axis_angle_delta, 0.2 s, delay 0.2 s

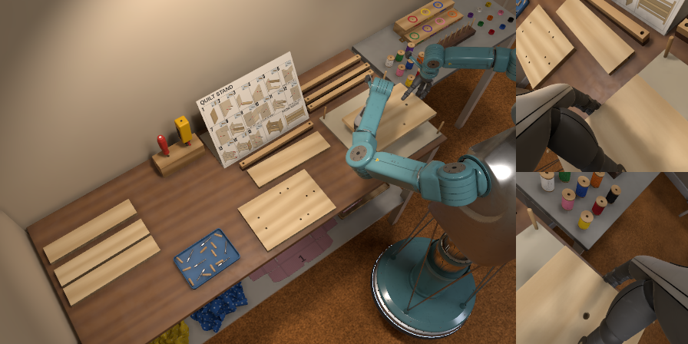R 537 -73 960, -9 52 -85, 12 -84 -53, 96, tips 15 -13 123, 21 106 124, 4 107 125. L 504 141 956, 9 -51 -85, 14 -84 52, 96, tips 16 12 123, 21 -108 123, 4 -108 125. Base. Camera -284 948 2397, 47 -20 -86, -43 -90 -2

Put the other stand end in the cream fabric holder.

right position: -0.4 1.5 -3.1; rotation: 0.94 -0.28 0.18 3.8; gripper: 8.9; thumb: 0.0 0.1 0.0; index: 0.0 -0.8 0.2; middle: -0.1 -2.3 0.2
left position: 0.0 -1.5 -2.8; rotation: -0.67 -0.72 -0.17 3.1; gripper: 9.0; thumb: 0.0 0.0 0.0; index: 0.1 0.3 0.0; middle: 0.0 3.5 0.0
base: 0.0 0.0 0.0
